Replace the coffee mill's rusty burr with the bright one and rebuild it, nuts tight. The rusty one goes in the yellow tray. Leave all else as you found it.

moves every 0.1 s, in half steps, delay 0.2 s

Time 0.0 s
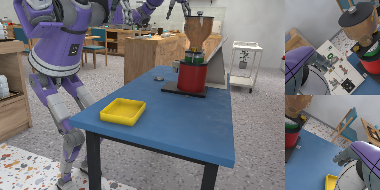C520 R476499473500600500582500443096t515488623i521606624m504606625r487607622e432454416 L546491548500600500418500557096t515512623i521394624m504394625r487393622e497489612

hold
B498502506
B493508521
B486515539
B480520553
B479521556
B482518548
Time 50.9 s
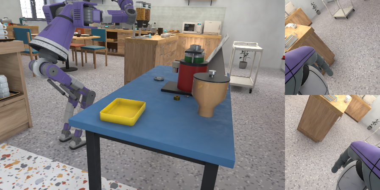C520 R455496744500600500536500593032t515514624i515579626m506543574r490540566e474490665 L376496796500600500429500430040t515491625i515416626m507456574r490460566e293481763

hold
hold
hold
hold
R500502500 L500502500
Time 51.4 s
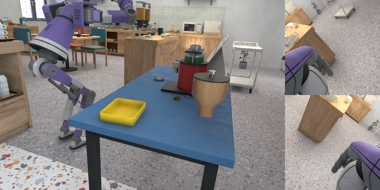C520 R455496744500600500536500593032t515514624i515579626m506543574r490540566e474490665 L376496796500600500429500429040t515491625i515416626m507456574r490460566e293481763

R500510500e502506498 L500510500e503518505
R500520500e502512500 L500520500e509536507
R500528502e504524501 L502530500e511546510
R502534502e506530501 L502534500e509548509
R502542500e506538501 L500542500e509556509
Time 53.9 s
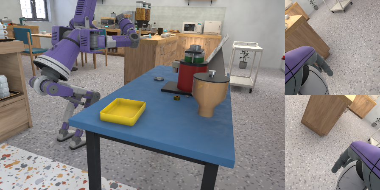C520 R455545745499600499536501593032t515514624i515579626m506543574r490540566e483537670 L376545797499600499429499429040t515491625i515416626m507456574r490460566e299540773

R500540500e509544509 L500540500e506552511
R498538500e509542509 L500538500500500500500e506550511
R498540500e509544509 L498540500e506552511
R500542500e509546507 L500542498e506554511
R500540500e509544507 L500542498500500500500e507550509
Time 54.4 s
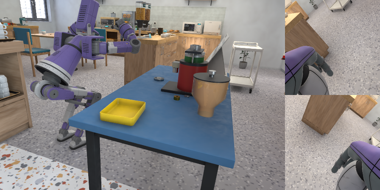C520 R455555745499600499536501593032t515514624i515579626m506543574r490540566e485549672 L376555797499600499429499429040t515491625i515416626m507456574r490460566e301554776

R500540498500500498500e507542505 L500540498e505548509
R498538498e508538503 L498538500e503544507
R498534498e508534503 L498534500e503540507
R498534500e506534503 L498534500500500500500e505540507
R500530500e506530503 L500530500e505536507
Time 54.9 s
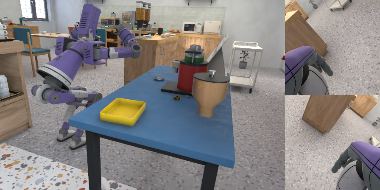C520 R455565744500600500536500593032t515514624i515579626m506543574r490540566e487559674 L376565796500600499429499429040t515491625i515416626m507456574r490460566e302566778

R500522500e504524501 L500522498e507530507
R500514498e502514498 L500514498e505522505
Re500508498 Le504510503
hold
hold
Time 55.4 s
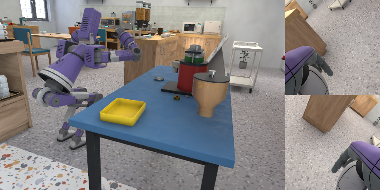C520 R455570744500600500536500593032t515514624i515579626m506543574r490540566e488564674 L376570796500600499429499429040t515491625i515416626m507456574r490460566e303572779

hold
L496514501500498500500e481498491
R500500500502500500500 L494532501500496500500e460496482
L487562504500494500500
L483586505500490500500
L479604507500488500500
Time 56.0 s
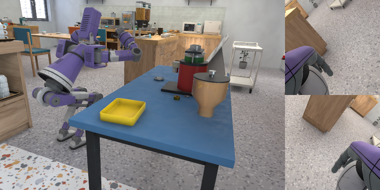C520 R455570744500600500536500593032t515514624i515579626m506543574r490540566e488564674 L375574796500600500430499428040t515491625i515416626m507456574r490460566e297572776

L479608505502488500500
L477612505500488500500
L479610505500488498500
L477612505500486498500
L475612502500486500500
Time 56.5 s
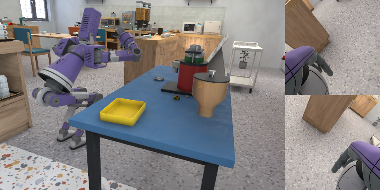C520 R455570744500600501536500593032t515514624i515579626m506543574r490540566e488564674 L369601798499600500438499421040t515491625i515416626m507456574r490460566e282572765

L476610498500488500500
L475612494500488500500
L473608490500486500500
L470606485502486500500
L469608479502486500500
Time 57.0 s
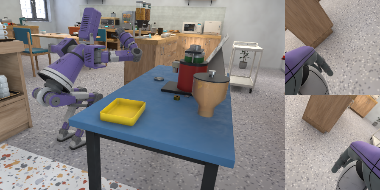C520 R455570744500600501536500593032t515514624i515579626m506543574r490540566e488564674 L363630798500600499448499415040t515491625i515416626m507456574r490460566e277571760

L469606475500486500500
L468606471500486500500
L467602466500486500500
L464602460500486500500
L464598456502486500500
